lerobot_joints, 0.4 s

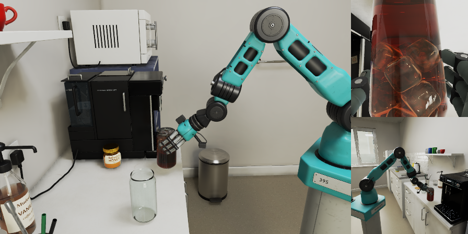R joints 53 42 117 4 -29 -86, 367 -497 126, 41 -65 -64, 84 54 0, 68, tips 0 -43 121, 19 37 123, 0 39 123, -19 38 123. Camera 971 119 533, -68 -65 -33, -69 73 -1
{"j1.pos": 53.3, "j2.pos": 42.2, "j3.pos": 116.6, "j4.pos": 3.8, "j5.pos": -29.0, "j6.pos": -85.7, "grip.pos": 64, "thumb_x.pos": 0.0, "thumb_y.pos": -43.5, "thumb_z.pos": 121.1, "index_x.pos": 19.3, "index_y.pos": 36.8, "index_z.pos": 123.0, "middle_x.pos": 0.0, "middle_y.pos": 38.8, "middle_z.pos": 122.9, "ring_x.pos": -19.3, "ring_y.pos": 37.8, "ring_z.pos": 123.1}

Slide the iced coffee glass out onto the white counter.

{"j1.pos": 51.6, "j2.pos": 42.9, "j3.pos": 115.8, "j4.pos": 5.4, "j5.pos": -28.8, "j6.pos": -83.9, "grip.pos": 50, "thumb_x.pos": 0.0, "thumb_y.pos": -2.4, "thumb_z.pos": 110.8, "index_x.pos": 19.3, "index_y.pos": 14.1, "index_z.pos": 119.5, "middle_x.pos": 0.0, "middle_y.pos": 15.4, "middle_z.pos": 119.5, "ring_x.pos": -19.3, "ring_y.pos": 13.8, "ring_z.pos": 119.1}
